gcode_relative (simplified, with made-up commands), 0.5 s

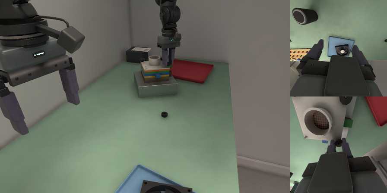R 316 -237 158, 0 0 -100, -50 -86 0, 24. L 251 390 269, 0 0 -100, 0 -100 0, 94. Base. Camera -49 531 453, 47 -73 -50, -84 -54 -2

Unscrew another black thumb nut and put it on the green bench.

T1 G91 G1 X-24.7 Y45.3 Z14.2 A0.1 B-0.1 C-37.9 S0.0
